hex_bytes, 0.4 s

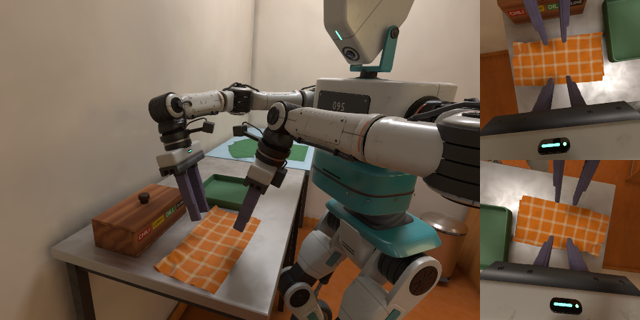R -86 323 571, 30 95 -10, -31 0 -95, 34. L 20 323 536, -29 95 10, 30 -1 95, 32. Base. Camera 396, 1 31 95, 100 -4 0

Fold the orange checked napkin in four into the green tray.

74081F9357D07FD88EC4188F7B49AC7E47FF898C57800800800
